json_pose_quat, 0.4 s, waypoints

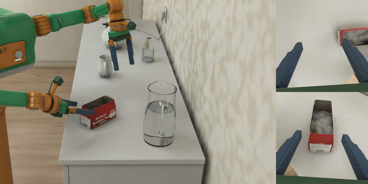R 358 141 88, 0 89 -46, 100 -1 -1, 80. L 365 356 205, 25 0 -97, 0 -100 0, 78. Camera 1327 -703 797, -57 69 -44, 75 66 4
{"right": {"position": [0.358, 0.141, 0.088], "rotation": [0.368, -0.608, -0.601, -0.366], "gripper": 0.080}, "left": {"position": [0.365, 0.356, 0.205], "rotation": [0.001, 0.992, 0.002, 0.128], "gripper": 0.078}}

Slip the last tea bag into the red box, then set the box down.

{"right": {"position": [0.358, 0.115, 0.126], "rotation": [0.370, -0.606, -0.602, -0.366]}, "left": {"position": [0.365, 0.357, 0.205]}}
